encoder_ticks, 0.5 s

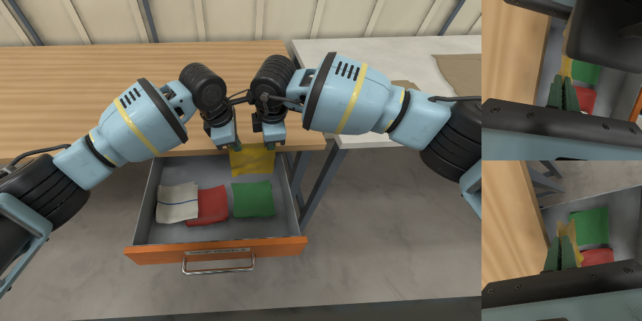R joints 106 20 -86 82 -109 91 151, 586 -104 898, 16 -10 -98, -99 -1 -16, 3. L joints 92 11 -64 77 64 -84 -33, 585 -14 899, 15 -31 -94, -99 -2 -15, 3. Torso joints 421. Base. Head -3 50. Camera 183 -4 1323, 64 -3 -77, -5 -100 0
3258,2277,1074,2978,803,3082,3765,3,3094,2174,1318,2928,2781,1093,1676,3,421,0,0,2048,2015,2622

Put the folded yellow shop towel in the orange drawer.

3207,2292,1039,3014,699,3004,3816,0,3040,2188,1278,2954,2683,1176,1686,0,421,0,0,2048,2015,2623
